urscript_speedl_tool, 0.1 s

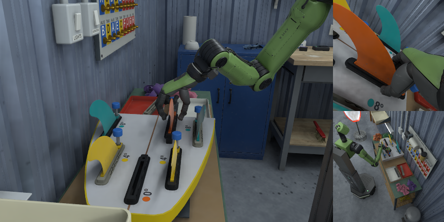R 23 342 840, -5 100 3, -99 -5 10, 34, tips 15 22 124, 24 72 125, 6 71 125, -10 40 66. Base. Camera 485, 0 36 93, 100 -1 0

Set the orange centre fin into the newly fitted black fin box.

speedl(in_tool([0.000, 0.000, 0.000, 0.00, 0.00, 0.00]), a=5)
rq_move(188)
set_thumb([0.000, 0.025, 0.000])
set_index([0.000, -0.020, 0.000])
set_middle([0.000, -0.025, 0.000])
set_ring([0.000, 0.000, 0.000])
set_base([0.000, 0.000, 0.00])
